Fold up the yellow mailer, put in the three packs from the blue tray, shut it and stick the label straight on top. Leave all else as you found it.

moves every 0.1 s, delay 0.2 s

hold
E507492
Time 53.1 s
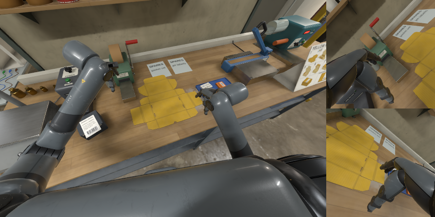C556 R552623340500600500485500599096t517487622i529606624m506607625r482607621e582617241 L435598355500600499515499401096t517513622i529394623m506393625r482393621e400597266 E491556

E522474
E535458
E536458
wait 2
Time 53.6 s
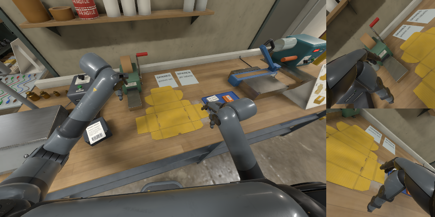C549 R562625333500600500494500600096t517487622i529606624m506607625r482607621e583619232 L447600359500600499506499400096t517513622i529394623m506393625r482393621e403599273 E497550

hold
hold
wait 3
B500500502
B499500507
B498500516
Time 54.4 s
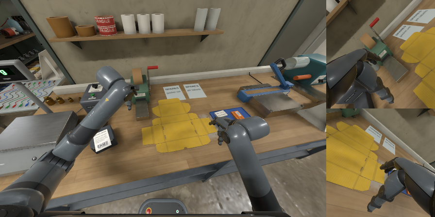C545 R568627328500600500500500600096t517487622i529606624m506607625r482607621e583621226 L455601361500600499500499400096t517513622i529394623m506393625r482393621e406601278 E500546

B498500525
L498500499 B497500534
B496500542
R499500500 B495500549
R499499500 B494500555
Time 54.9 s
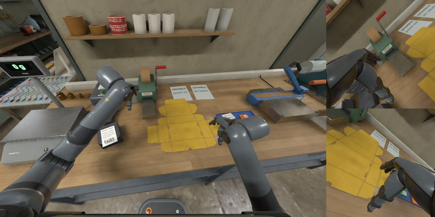C545 R568627328500600500500500600096t517487622i529606624m506607625r482607621e583621224 L455601361500600499500499400096t517513622i529394623m506393625r482393621e407601280 E500546

R499499500 L499499499 B493500562
B493500568
R499500500 B493500572
B492499576
B491499580
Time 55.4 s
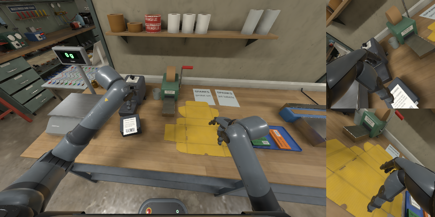C545 R568627328500600500500500600096t517487622i529606624m506607625r482607621e583621224 L454601361500600499500499400096t517513622i529394623m506393625r482393621e407601281 E500546

B491499582
B492499583
B492499583
B491499582
L500500500 B491499580
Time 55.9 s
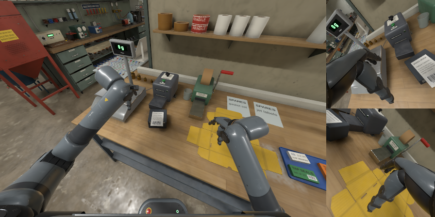C545 R568627328500600500500500600096t517487622i529606624m506607625r482607621e583621226 L454601361500600499500499400096t517513622i529394623m506393625r482393621e406601278 E500546

B492499578
B493499575
B493499570
B493499564
B494499558
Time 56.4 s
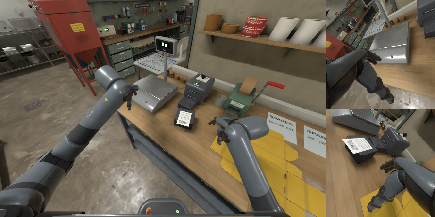C545 R568627328500600500500500600096t517487622i529606624m506607625r482607621e583621224 L454601361500600499500499400096t517513622i529394623m506393625r482393621e408601281 E500546

B495499552
L501500500 B495500545
R501500500 B496500537
B497500529
L502500500 B498500521
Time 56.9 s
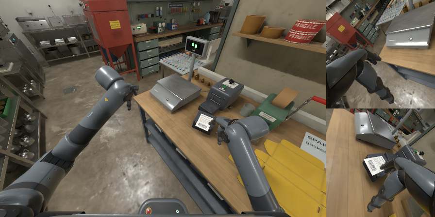C545 R568627328500600500500500600096t517487622i529606624m506607625r482607621e583621225 L454601361500600499500499400096t517513622i529394623m506393625r482393621e407601279 E500546

B499500512
R501500499 B498500505
L501500501 B491500501
B478500500
B464500499
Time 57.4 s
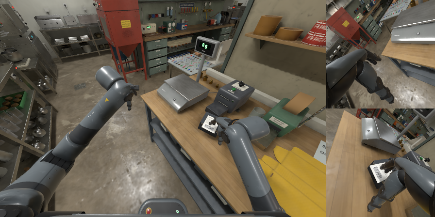C545 R568627328500600500500500600096t517487622i529606624m506607625r482607621e583621226 L455602361500600499500499400096t517513622i529394623m506393625r482393621e406601278 E500546

L500496493 B453500498
B445500498
B440500499
B439500499
B441500500
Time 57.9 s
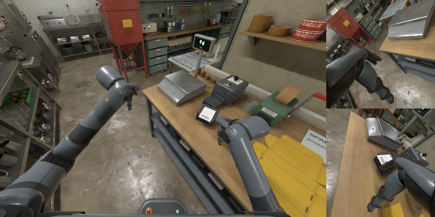C545 R568626328500600500500500600096t517487622i529606623m506607625r482607621e583621226 L455601361500600499500499400096t517513622i529394623m506393625r482393621e406601278 E500546

B447500500
B456500500
B467500500
B481500500
B494500499
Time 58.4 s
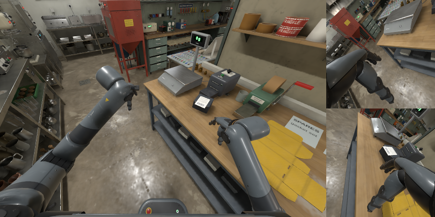C545 R568626328500600501500499600096t517487622i529606623m506607625r482607621e583621227 L455601362500600500500500400096t517513622i529394623m506393625r482393621e406601279 E500546

B500500494
B500500484
B499500473
R502499497 B498500462
L502498498 B497500454
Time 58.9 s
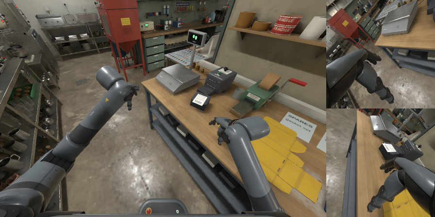C546 R568627327500600500500500600096t517487622i529606623m506607625r482607621e583621226 L455602361500600499500499400096t517513622i529394623m506393625r482393621e406601276 E500546

L502500501 B497500446
B497500439
R500500500 B496500433
L501499499 B496500427
R501499498 B496500423
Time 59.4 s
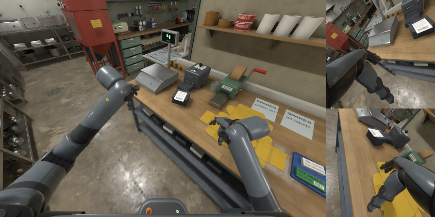C545 R569627328500600500500500600096t517487622i529606623m506607625r482607621e583621227 L455602361500600499500499400096t517513622i529394623m506393625r482393621e405601276 E500546

B496500420
B495500418
R500500500 L500500500 B495500418
B496500419
B496500422
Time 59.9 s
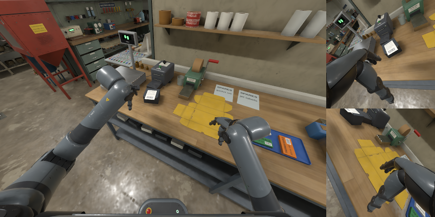C545 R569627328500600500500500600096t517487622i529606623m506607625r482607621e582621228 L455601361500600499500499400096t517513622i529394623m506393625r482393621e404601276 E500546

B496500426
B496500431
B496500436
L499500500 B497500443
R499500500 B497500452
